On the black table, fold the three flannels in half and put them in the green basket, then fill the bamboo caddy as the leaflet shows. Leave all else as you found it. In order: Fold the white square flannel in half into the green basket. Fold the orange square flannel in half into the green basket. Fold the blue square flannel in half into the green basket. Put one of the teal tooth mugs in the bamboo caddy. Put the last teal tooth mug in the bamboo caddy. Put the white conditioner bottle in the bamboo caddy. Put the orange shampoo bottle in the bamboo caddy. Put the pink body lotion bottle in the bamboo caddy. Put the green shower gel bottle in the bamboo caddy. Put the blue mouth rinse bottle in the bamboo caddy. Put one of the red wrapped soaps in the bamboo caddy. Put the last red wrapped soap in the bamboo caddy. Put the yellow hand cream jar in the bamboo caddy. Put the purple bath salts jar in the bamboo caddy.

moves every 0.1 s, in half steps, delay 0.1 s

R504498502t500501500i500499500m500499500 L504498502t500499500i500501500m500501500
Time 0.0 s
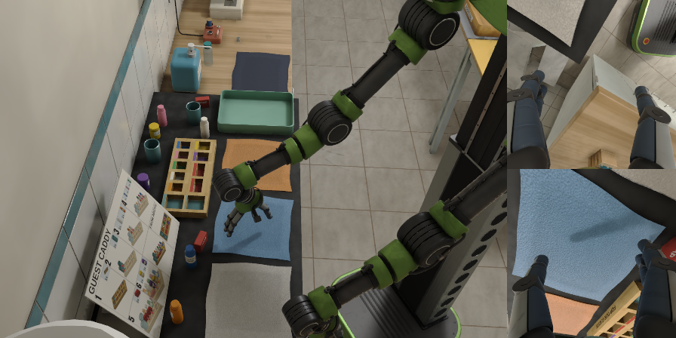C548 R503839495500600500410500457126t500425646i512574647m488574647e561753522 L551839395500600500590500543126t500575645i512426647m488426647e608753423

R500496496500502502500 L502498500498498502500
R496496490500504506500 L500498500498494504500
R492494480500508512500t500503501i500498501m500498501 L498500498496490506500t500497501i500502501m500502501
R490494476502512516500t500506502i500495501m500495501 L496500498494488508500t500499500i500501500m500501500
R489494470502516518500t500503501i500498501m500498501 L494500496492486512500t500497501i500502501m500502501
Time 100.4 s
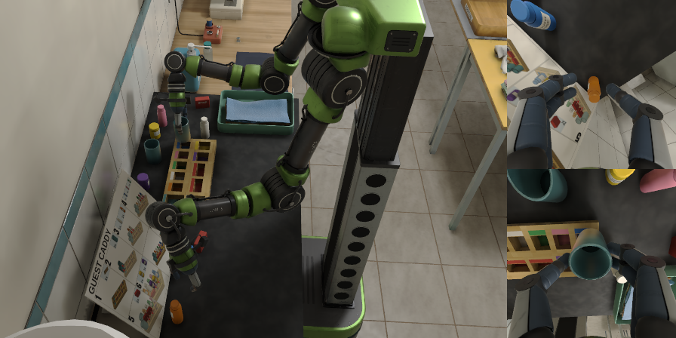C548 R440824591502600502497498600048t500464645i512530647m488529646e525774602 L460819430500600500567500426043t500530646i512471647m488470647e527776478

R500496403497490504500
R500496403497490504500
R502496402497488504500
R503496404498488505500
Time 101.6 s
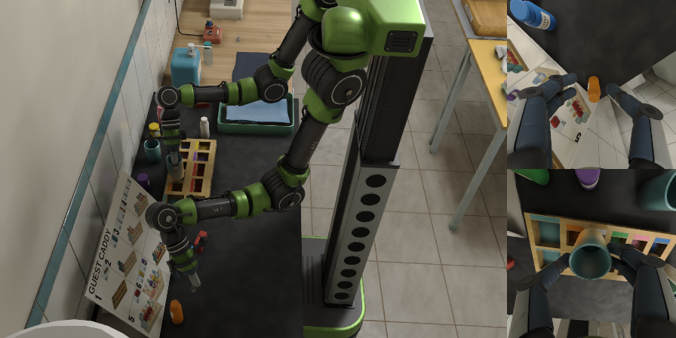C548 R439825546499600500480500598048t500464645i512530647m488529646e520771589 L460819430500600500567500426043t500530646i512471647m488470647e527776478

R499502446500494500500
R502502452
R501502454500496500500
R503502458500496500500
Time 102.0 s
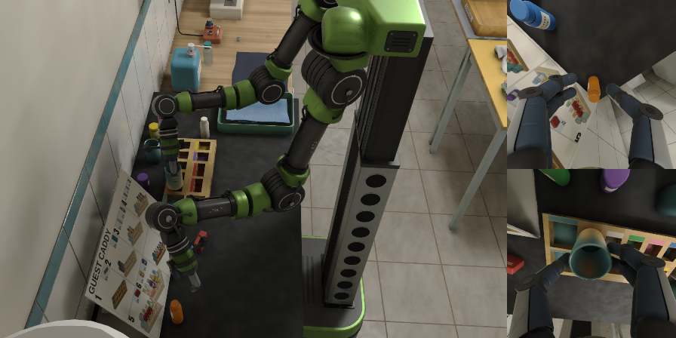C548 R439826537499600500477500597048t500464645i512530647m488529646e517769585 L460819430500600500567500426043t500530646i512471647m488470647e527776478

R502502461
R502500465500496500500
R503500467500496500500
R504500469
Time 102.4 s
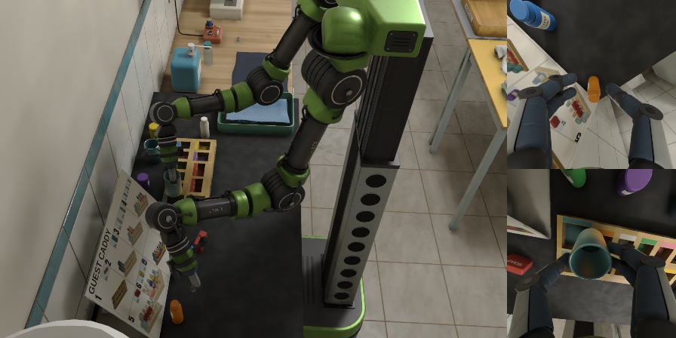C548 R439826531499600501475499597048t500464645i512530647m488529646e515768582 L460819430500600500567500426043t500530646i512471647m488470647e527776479

R503500471498496501500
R502498472
R503500476
R504498478500498500500
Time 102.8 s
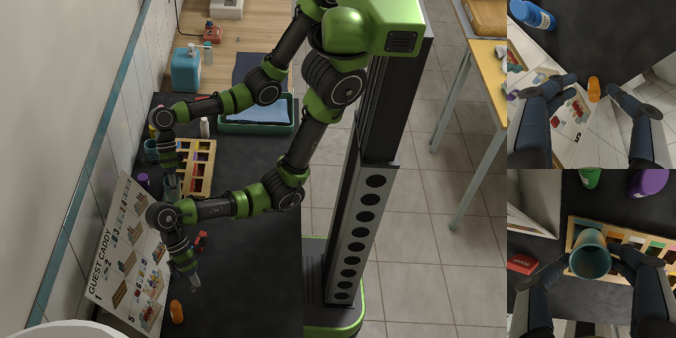C548 R439827525499600500473500596048t500464645i512530647m488529646e514766580 L460819430500600501567500426043t500530646i512471647m488470647e527776479

R504498487
R504498494
hold
hold
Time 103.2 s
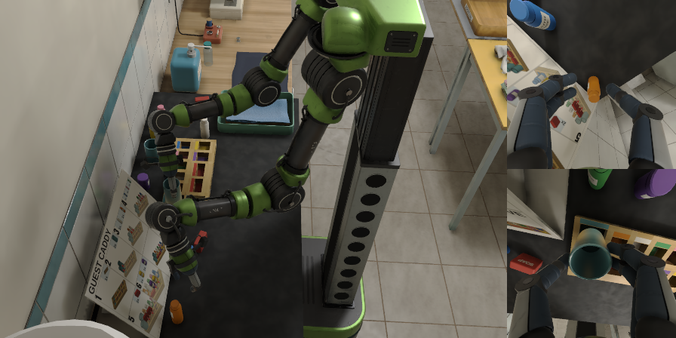C548 R439827523499600500473499596048t500464645i512530647m488529646e513766578 L460819430500600501567500426043t500530646i512471647m488470647e527776479

hold
hold
hold
R502496504
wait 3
R502500504499500498500
R503504505
R503508505
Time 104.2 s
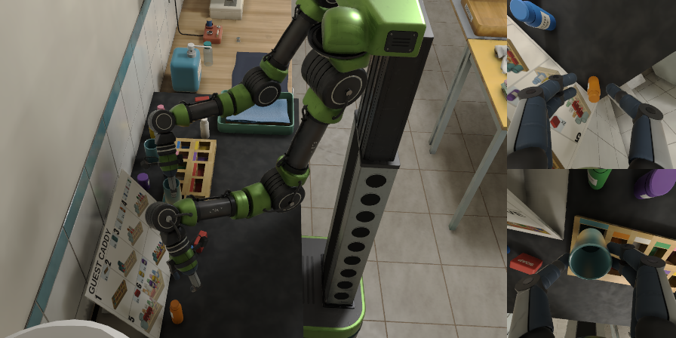C548 R439827523499600500473500596048t500464645i512530647m488529646e513766578 L460819430500600501567500426043t500530646i512471647m488470647e527776479

R504510503
R504512503
R503512501
R503514501
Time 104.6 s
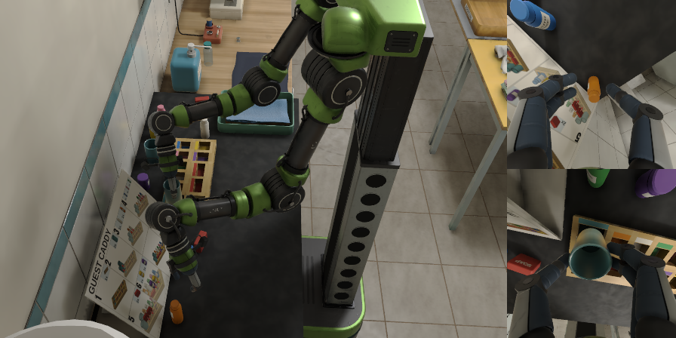C548 R439829523500600500473500596048t500464645i512530647m488529646e512765578 L460819430500600501567500426043t500530646i512471647m488470647e527776479

R503514501
R504516503
R504516503
R501516502
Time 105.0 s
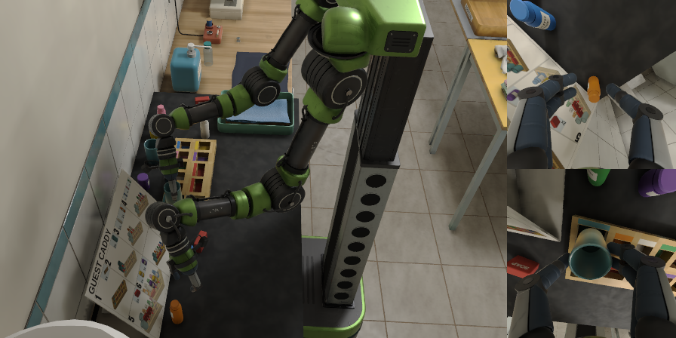C548 R440832523500600500473500596048t500464645i512530647m488529646e512765578 L460819430500600501567500426043t500530646i512471647m488470647e527776479

R501516502
R501512502
R504510503
R504506503
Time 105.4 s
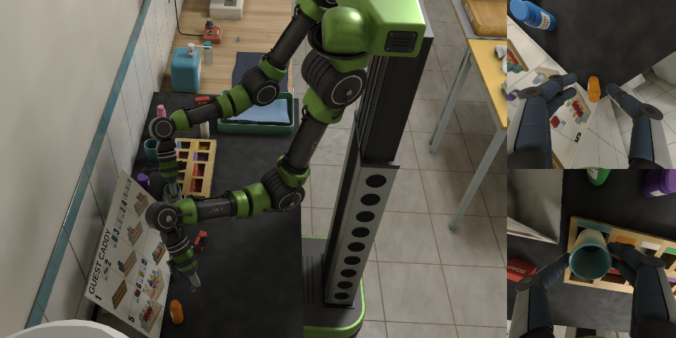C548 R439835523500600500473500596048t500464645i512530647m488529646e512765578 L460819430500600501567500426043t500530646i512471647m488470647e527776479

hold
hold
hold
hold
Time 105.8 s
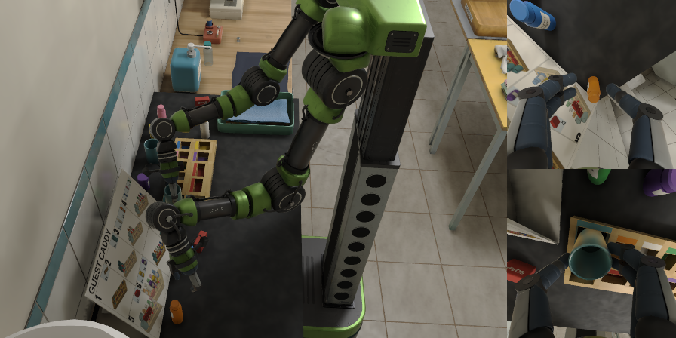C548 R439835523500600500473500596048t500464645i512530647m488529646e512765578 L461819430500600501567500426043t500530646i512471647m488470647e527776479

Rt500506499i500495499m500496499
Rt500499500i500499500m500499500
Rt500498500i500502500m500502500
Rt500497500i500503500m500503500
Rt500497500i500504500m500504500
Rt500492500i500510500m500510500
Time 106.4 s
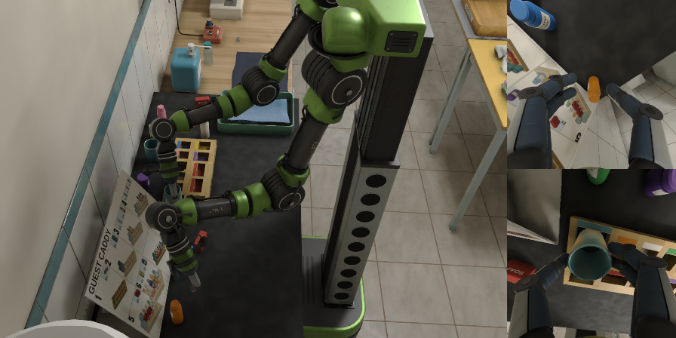C548 R439836523500600500473500596054t500461645i512532647m488532646e512765578 L460819430500600501567500426043t500530646i512471647m488470647e527776478

Rt500494500i500510500m500510500
Rt500497500
hold
Rm500502500
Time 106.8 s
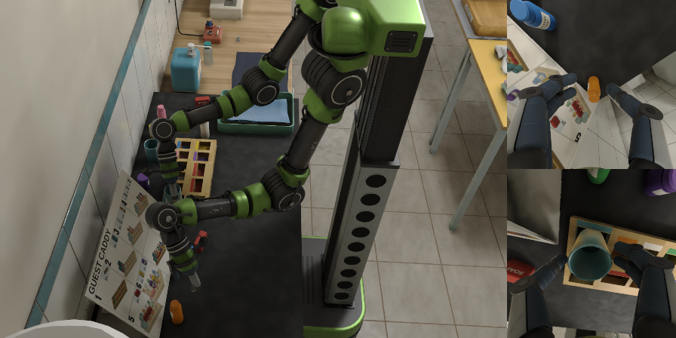C548 R440836523500600500473500596069t500456645i512542647m488541646e512765578 L461819430500600501567500426043t500530646i512471647m488470647e527776479

R503494501
R503486501499500498500
R503476501
R504468503
R504464503
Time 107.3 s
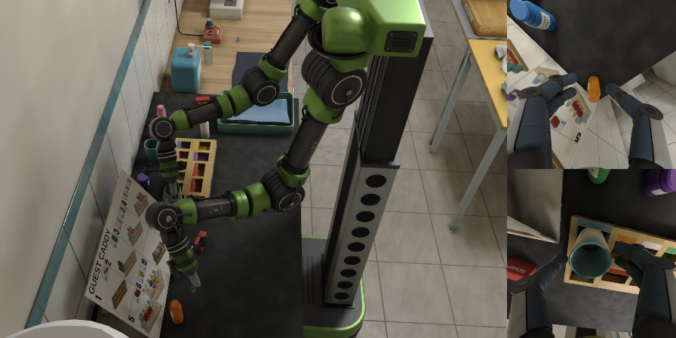C548 R440834523501600500473500596069t500456645i512542647m488542646e512765578 L460819430500600501567500426043t500530646i512471647m488470647e527776479

R502460504
R497458508500500504500i500501500m500501500
R493458517499502507500
R488464533500506509500t500499500i500502500m500502500
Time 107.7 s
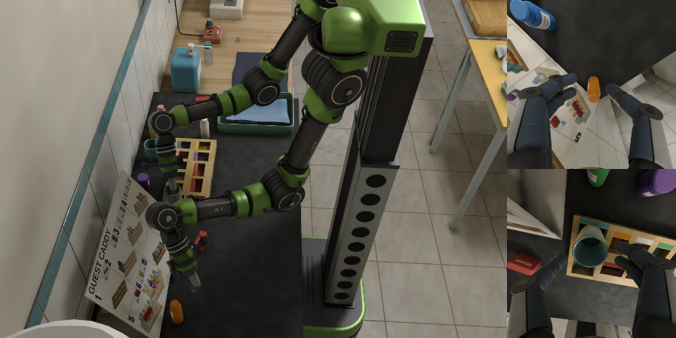C548 R439828523500600500473500596069t500456645i512542647m488542646e512766578 L461819430500600501567500426043t500530646i512471647m488470647e527776479

R487472549501510511500
R487484563500512509500
R489496571501514506500
R489506575502514504500
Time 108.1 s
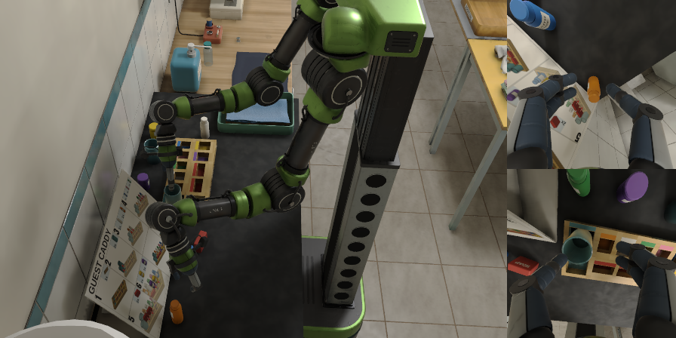C548 R437823532494600500478499598071t500455645i512544647m488544646e517769583 L461819430500600501567500426043t500530646i512471647m488470647e527776479

R489510575501516502500
R487514572499514503500
R485512566500512504500
R483510563499512507500
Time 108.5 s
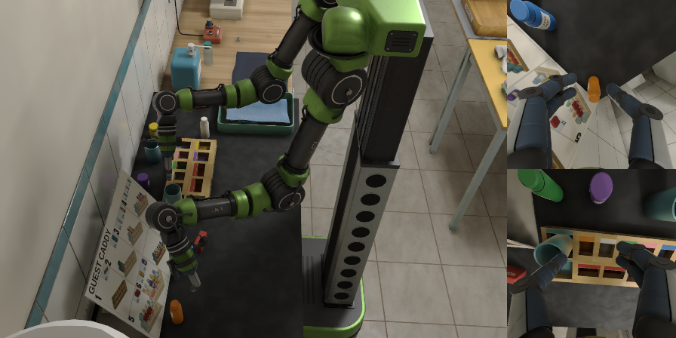C548 R434824544492600500487499599072t500455645i512544647m488544646e519771588 L460819430500600501567500426043t500530646i512471647m488470647e527776478

R481510559499510507500
R482508557499510507500
R482506552499508507500
R480504548498508510500
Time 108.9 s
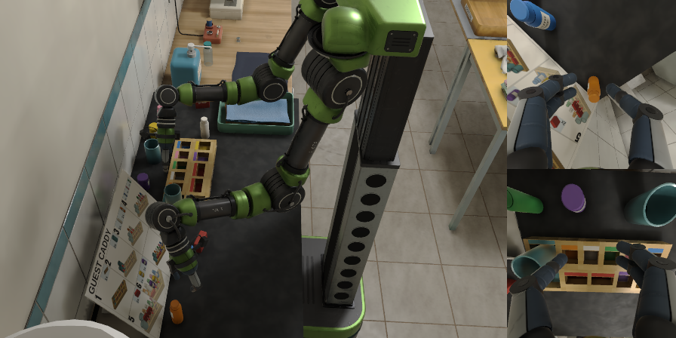C548 R431826553489599500492499600072t500455645i512544647m488544646e520772591 L461819430500600501567500426043t500530646i512471647m488470647e527776478

R480502544498506510500
R479502542498506510500
R480500540500506509500
R481500537501506511500
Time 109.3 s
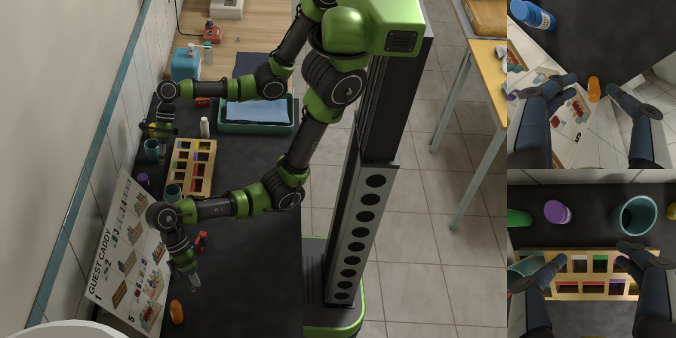C548 R426827562483599500497500600072t500455645i512544647m488544646e521772594 L461819430500600501567500426043t500530646i512471647m488470647e527776478

R482498534501506511500
R482498534498504510500
R481496532498504510500
R482496531500504509500
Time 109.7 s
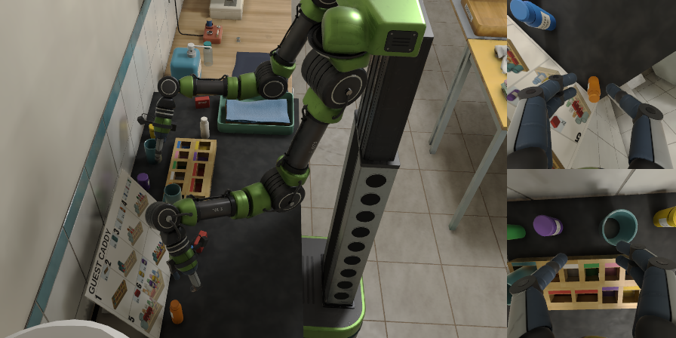C548 R423827567478597500500500600072t500455645i512544647m488544646e521772596 L461819430500600501567500426043t500530646i512471647m488470647e527776478

R483496529500504509500
R485496528500504509500
R484494526500504509500
R486494525500502509500
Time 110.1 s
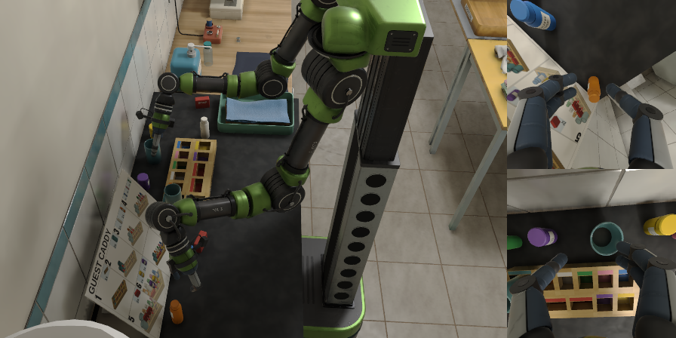C548 R419827572473596501503500600072t500455645i512544647m488544646e521773597 L460819430500600500567500426043t500530646i512471647m488470647e527776478

R486494525500502509500
R487494522500502509500
R487494522500504509500
R489496517
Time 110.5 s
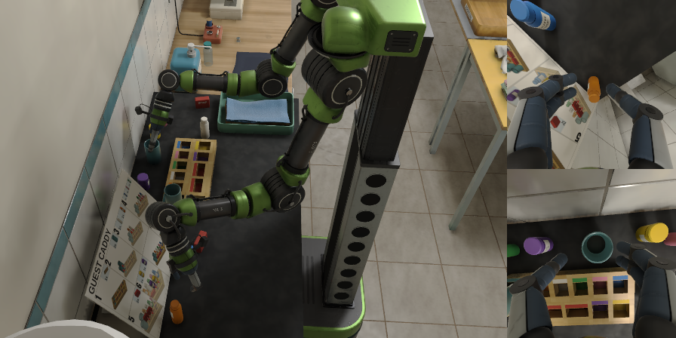C548 R416826576468595501504500600072t500455645i512544647m488544646e522773598 L461819430500600500567500426043t500530646i512471647m488470647e527776478

R495498512
hold
hold
hold
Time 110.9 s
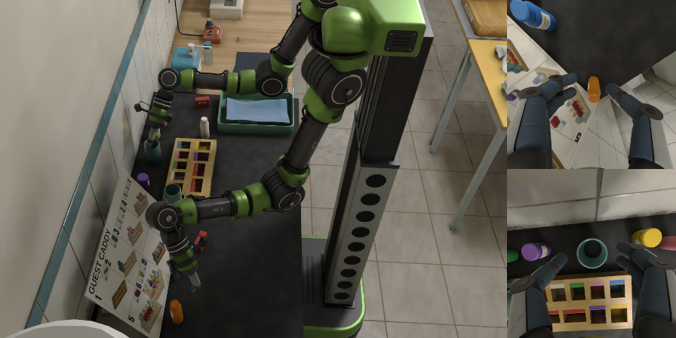C548 R415825578466594502505500600072t500455645i512544647m488544646e521773599 L461819430500600500567500426043t500530646i512471647m488470647e527776478

hold
hold
R504498498
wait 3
R503508501
R504516503
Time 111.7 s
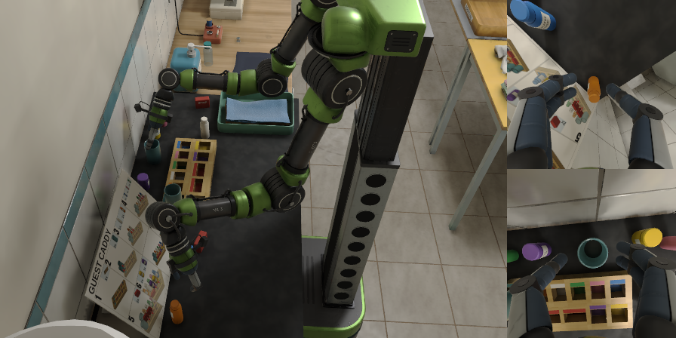C548 R415825578466594502505500600072t500455645i512544647m488544646e522773598 L461819430500600500567500426043t500530646i512471647m488470647e527776478

R504526503
R504528503
R504534503
R503534501
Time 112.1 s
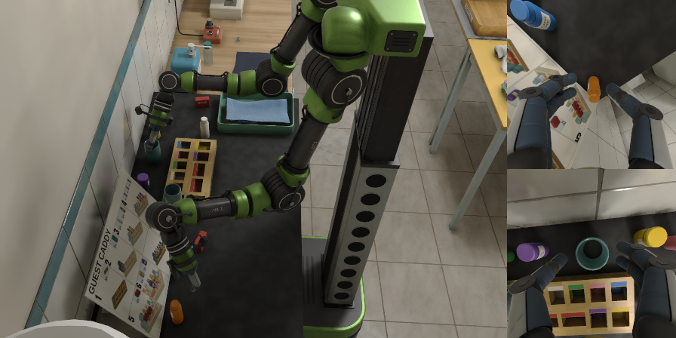C548 R415829578466594502505500600072t500455645i512544647m488544646e522773599 L461819430500600500567500426043t500530646i512471647m488470647e527776478

R503534501
R503528501
R501524502
R501520502
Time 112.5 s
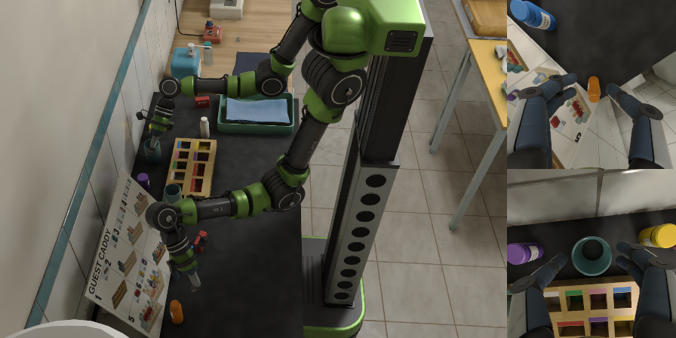C548 R415835578466594502505500600072t500455645i512544647m488544646e521773598 L460819430500600500567500426043t500530646i512471647m488470647e527776478

R501512502
hold
hold
hold
